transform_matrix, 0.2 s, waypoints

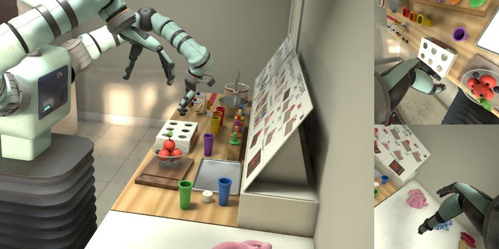R 481 -290 462, 0 0 -100, 100 0 0, 81, tips 13 -10 103, 18 89 104, 3 90 105. L 444 270 200, -44 -47 -77, 3 -86 51, 5, tips 12 -26 105, 13 -52 106, 5 -37 62. Base. Camera 725 -1138 697, -17 92 -36, 98 19 3
right matrix: -0.001 1.000 -0.001 0.481 1.000 0.001 0.001 -0.290 0.001 -0.001 -1.000 0.462; gripper: 0.081; thumb: 0.013 -0.010 0.103; index: 0.018 0.089 0.104; middle: 0.003 0.090 0.105
left matrix: 0.896 0.029 -0.442 0.444 -0.201 -0.862 -0.465 0.270 -0.395 0.506 -0.767 0.200; gripper: 0.005; thumb: 0.012 -0.026 0.105; index: 0.013 -0.052 0.106; middle: 0.005 -0.037 0.062
base: 0.000 0.000 0.000

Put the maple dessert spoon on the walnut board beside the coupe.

right matrix: 0.000 1.000 0.000 0.480 1.000 0.000 0.001 -0.290 0.001 0.000 -1.000 0.463
left matrix: 0.897 0.029 -0.442 0.443 -0.202 -0.862 -0.465 0.270 -0.394 0.507 -0.767 0.200; gripper: 0.006; thumb: 0.013 -0.026 0.105
base: -0.005 0.050 0.000
